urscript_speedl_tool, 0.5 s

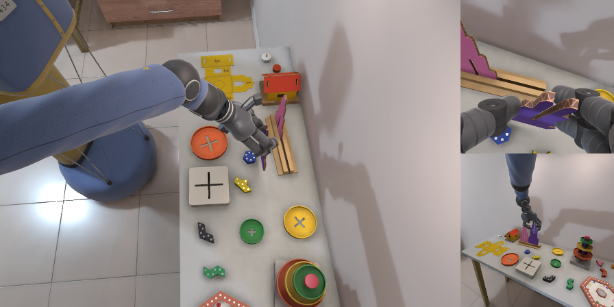R 85 808 426, 59 80 6, 29 -15 -94, 32, tips 0 -28 176, 15 23 177, -15 30 178. Base. Camera 1038, -2 91 42, 100 2 0

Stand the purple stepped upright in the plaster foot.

speedl(in_tool([-0.178, 0.019, -0.109, -0.07, -0.02, 0.07]), a=5)
rq_move(227)
set_thumb([0.000, 0.000, 0.000])
set_index([0.000, 0.001, 0.000])
set_middle([0.000, 0.002, 0.001])
set_base([0.000, 0.000, 0.000])
